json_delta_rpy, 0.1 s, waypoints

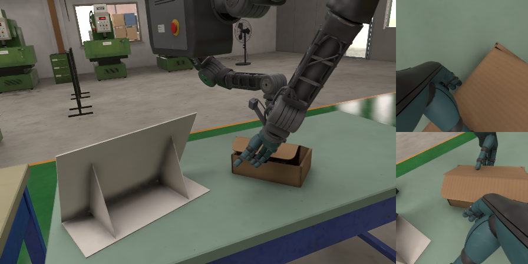R -25 -300 134, -51 40 -76, 83 46 -31, 96, tips 15 -12 123, 21 106 124, 4 107 125, -12 107 122. L 211 -184 86, -61 -20 -76, -76 -10 64, 96, tips 15 12 123, 21 -105 125, 4 -106 126, -12 -107 122. Base. Camera -525 -903 521, 47 81 -35, 85 -52 -7

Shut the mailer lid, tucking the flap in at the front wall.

{"right": {"position": {"x": 0.6, "y": -0.3, "z": 0.1}, "thumb": {"thumb_x": 0.1, "thumb_y": 1.1, "thumb_z": 0.2}, "index": {"index_x": -0.1, "index_y": 0.6, "index_z": -0.2}, "middle": {"middle_x": 0.1, "middle_y": -0.6, "middle_z": 0.1}, "ring": {"ring_x": 0.1, "ring_y": -0.2, "ring_z": -0.2}}, "left": {"position": {"x": -0.9, "y": -0.2, "z": -0.5}, "rotation": {"roll": 0.1, "pitch": 0.0, "yaw": 0.0}, "thumb": {"thumb_x": 0.7, "thumb_y": 0.4, "thumb_z": 0.2}, "index": {"index_x": 0.0, "index_y": -1.4, "index_z": 0.3}, "middle": {"middle_x": 0.3, "middle_y": -0.3, "middle_z": -0.8}, "ring": {"ring_x": 0.0, "ring_y": 0.3, "ring_z": 0.2}}, "base": {"forward": -0.3, "left": 0.1, "turn_left": 0.0}}
